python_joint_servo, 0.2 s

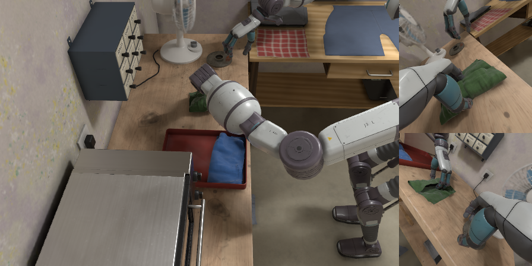R joints 71 79 -55 114 68 -37 14, 687 -381 904, 16 7 -99, 89 42 17, 54, tips 21 21 153, 30 95 154, 6 96 154. L joints 93 19 -72 74 90 -64 -42, 784 -107 843, -1 0 -100, -3 100 0, 37, tips 22 -30 153, 30 -87 154, 6 -87 154. Torso joints 436. Base. Camera 700 984 1855, 9 -67 -74, -100 -9 -4
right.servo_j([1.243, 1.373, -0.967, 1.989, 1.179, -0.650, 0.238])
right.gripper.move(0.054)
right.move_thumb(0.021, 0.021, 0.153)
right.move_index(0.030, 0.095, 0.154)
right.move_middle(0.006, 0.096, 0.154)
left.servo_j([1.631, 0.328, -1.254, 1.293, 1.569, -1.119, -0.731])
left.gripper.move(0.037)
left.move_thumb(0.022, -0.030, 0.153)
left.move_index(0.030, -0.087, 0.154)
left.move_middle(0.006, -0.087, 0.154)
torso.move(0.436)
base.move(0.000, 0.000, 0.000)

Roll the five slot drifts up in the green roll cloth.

right.servo_j([1.243, 1.372, -0.967, 1.989, 1.178, -0.651, 0.238])
left.servo_j([1.625, 0.351, -1.258, 1.332, 1.529, -1.087, -0.643])
left.gripper.move(0.022)
left.move_thumb(0.023, -0.041, 0.151)
left.move_index(0.030, -0.080, 0.153)
left.move_middle(0.006, -0.084, 0.153)
